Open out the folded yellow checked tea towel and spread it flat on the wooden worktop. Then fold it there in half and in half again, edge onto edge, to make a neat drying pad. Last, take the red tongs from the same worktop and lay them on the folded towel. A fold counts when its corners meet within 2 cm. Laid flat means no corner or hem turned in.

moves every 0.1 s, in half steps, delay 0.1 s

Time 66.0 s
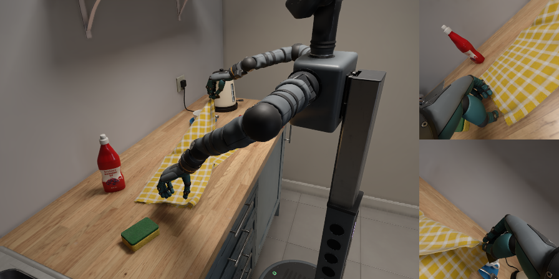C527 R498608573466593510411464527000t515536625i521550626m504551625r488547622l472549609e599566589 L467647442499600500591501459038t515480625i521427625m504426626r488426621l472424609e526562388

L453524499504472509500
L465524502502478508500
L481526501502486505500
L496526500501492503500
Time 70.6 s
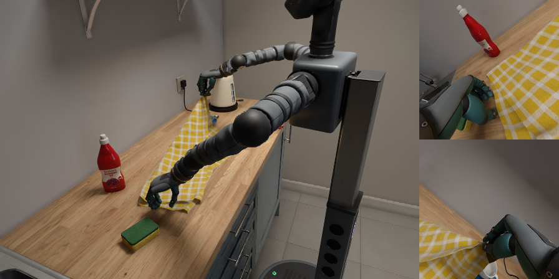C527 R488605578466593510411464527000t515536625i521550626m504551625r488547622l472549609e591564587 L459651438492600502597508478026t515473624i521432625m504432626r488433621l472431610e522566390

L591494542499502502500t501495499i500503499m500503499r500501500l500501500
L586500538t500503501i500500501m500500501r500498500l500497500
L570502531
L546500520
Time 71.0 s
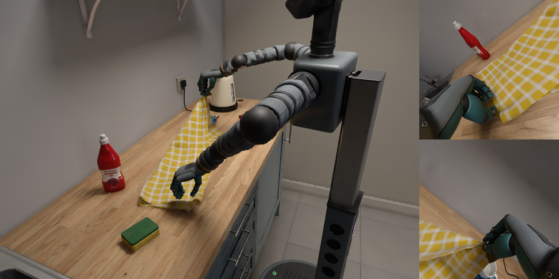C527 R488605578466593510411464527000t515536625i521550626m504551625r488547622l472549609e591564587 L477649447491600502597510477021t515470624i521434625m504434625r488434621l472432610e525564389

L527500513500500500500
L513500505
hold
hold
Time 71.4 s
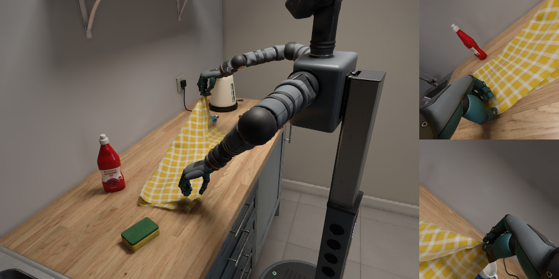C527 R488605578466593510411464527000t515536625i521550626m504551625r488547622l472549609e591564587 L482649449491600502597510477024t515472624i521434626m504434626r488434621l472431610e524565389

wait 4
L503506499t500501500i500499500m500499500r500499500l500499500
L500514500500502500500
L501524503r500499500
L501528503503502499500
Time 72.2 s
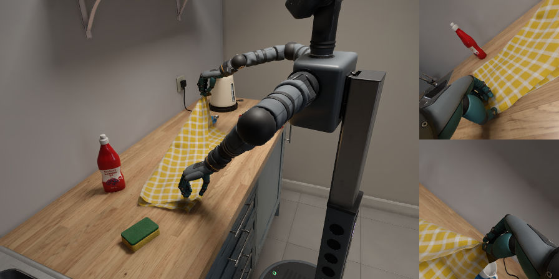C527 R488605578466593510411464527000t515536625i521550626m504551625r488547622l472549609e591564587 L482651449491600502597509477025t515473624i521433626m504433626r488433621l472430610e523565389

L501524503
L501518503
hold
L503502499
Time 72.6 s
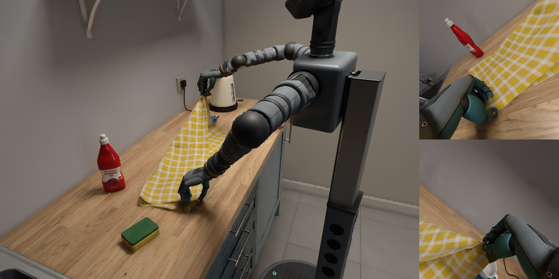C527 R488605578466593510411464527000t515536625i521550626m504551625r488547622l472549609e591564587 L481656450491600503597509476025t515473624i521433626m504433626r488432621l472430610e521568391

hold
Lt500501500
hold
Lt500498500i500505499m500504499r500502500l500503500
Lt500496500i500507499m500506499r500504500l500505500
Lr500504500l500506500
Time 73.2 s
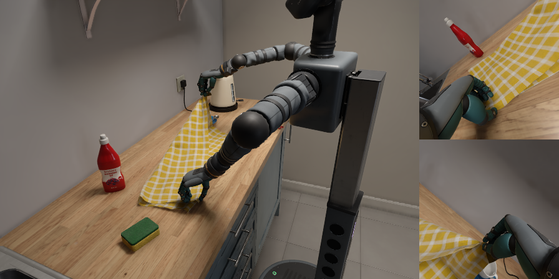C527 R488605578466593510411464527000t515536625i521550626m504551625r488547622l472549609e591564587 L481656450491600503597509476025t515473624i521434626m504433626r488433621l472431610e520568391

Lt500495500i500504500m500505500r500504500l500506500
Lt500496500i500504500m500504500r500504500l500506500
Lt500495500i500504500m500504500r500504500l500506500
Lt500495500i500504500m500505500r500505500l500506500
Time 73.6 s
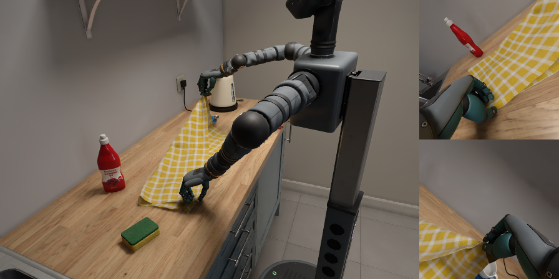C527 R488605578466593510411464527000t515536625i521550626m504551625r488547622l472549609e591564587 L481656450492600503597509476014t515470624i521441625m504440625r488438621l472438610e521568391

Lt500494500i500504500m500505500r500505500l500506500
Lt500494500i500504500m500505500r500505500l501506500
Lt500494500i500505500m500505500r500505500l501506500
Lt500493499i500506500m500505500r500505500l500505499
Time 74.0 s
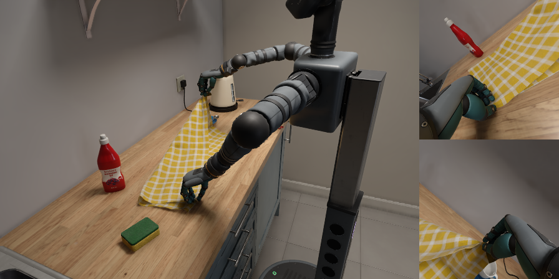C527 R488605578466593510411464527000t515536625i521550626m504551625r488547622l472549609e591564587 L481656450491600503597509476005t515466625i521445626m504446625r488444621l472446610e520568391

Lt500492499i500507499m500505500r500505500
Lt500494499i500504499m500501500r500506500
Lt501485496i499508497m500503498
Lt501477492i498512496m500506497
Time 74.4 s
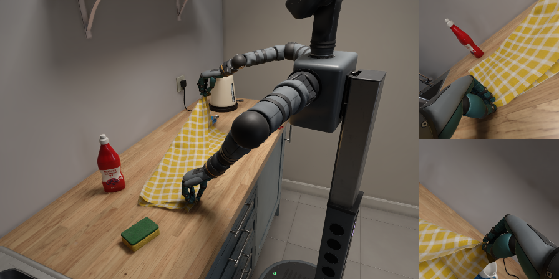C527 R488606578466593510411464527000t515536625i521550626m504551625r488547622l472549609e591564587 L481656450491600503597510476001t515465626i522448626m504449626r488450622l472451609e521568391

Lt502472488i498514494m501507496
Lt502472489
hold
hold
